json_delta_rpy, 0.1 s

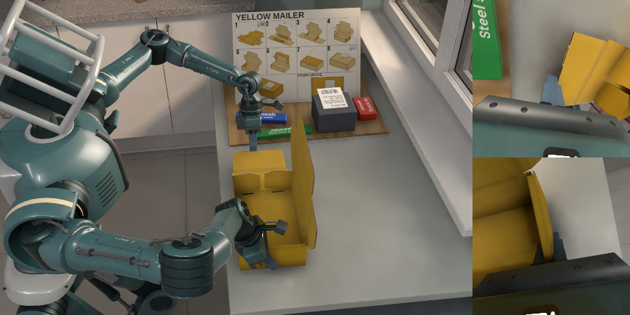R 488 -115 21, 43 6 -90, -2 -100 -7, 9. L 483 296 28, -1 -34 -94, -1 -94 34, 0. Base. Camera 385 -947 1056, 3 77 -64, 100 -8 -5

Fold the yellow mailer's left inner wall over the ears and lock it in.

{"right": {"grip": 0.06}, "left": {"position": {"x": 0.1, "y": -4.3, "z": 11.5}, "rotation": {"roll": 0.4, "pitch": -0.1, "yaw": 0.0}}}
